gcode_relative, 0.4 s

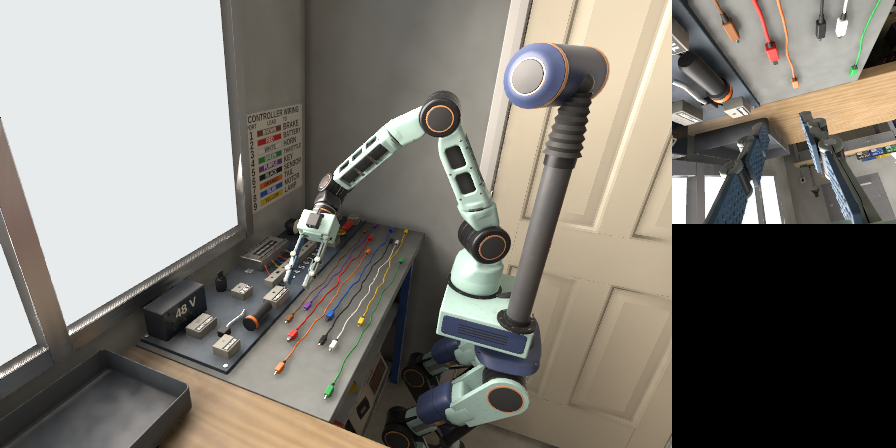R 446 278 157, -1 77 -64, -100 -1 0, 40. Base. Camera 47 1017 678, 35 -85 -40, -92 -39 3

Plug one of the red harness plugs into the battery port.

G91 G1 X0.2 Y-0.3 Z-35.5
